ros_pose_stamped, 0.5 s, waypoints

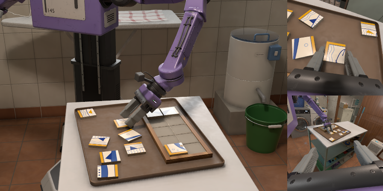R 321 -207 305, 22 95 -23, 93 -13 34, 94. L 425 415 27, 46 -56 -69, -77 -64 0, 54. Camera 1464 895 643, -84 -34 -42, -38 93 1
right_pose: {position: {x: 0.3214, y: -0.2071, z: 0.3051}, orientation: {x: -0.515, y: -0.590, z: -0.548, w: 0.295}}
right_gripper: {position: 0.0940}
left_pose: {position: {x: 0.4248, y: 0.4146, z: 0.0268}, orientation: {x: 0.833, y: -0.387, z: 0.357, w: 0.169}}
left_gripper: {position: 0.0540}

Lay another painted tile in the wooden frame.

right_pose: {position: {x: 0.3213, y: -0.2071, z: 0.3051}, orientation: {x: -0.516, y: -0.589, z: -0.548, w: 0.295}}
left_pose: {position: {x: 0.4380, y: 0.4588, z: 0.0612}, orientation: {x: 0.883, y: -0.269, z: 0.368, w: 0.112}}
left_gripper: {position: 0.0460}
